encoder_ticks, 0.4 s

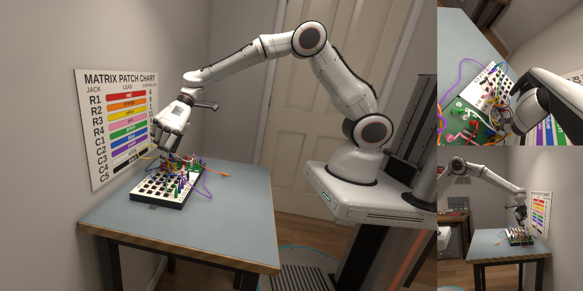R joints 12 38 81 -116 -67 75, 741 -15 111, 26 -6 -96, 16 99 -2, 46, tips 21 20 177, 21 113 178, 9 62 105, -14 57 94, -31 55 84. Torso joints 516. Base. Camera 557 677 413, 0 -94 -34, -100 -3 9
2189,2480,2975,723,1287,2904,46,21,20,177,21,113,178,9,62,105,-14,57,94,-31,55,84,516,0,0,2048

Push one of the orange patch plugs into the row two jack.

2150,2472,2965,538,1330,3013,46,22,20,177,21,113,178,9,61,104,-14,57,94,-30,55,84,516,0,0,2048
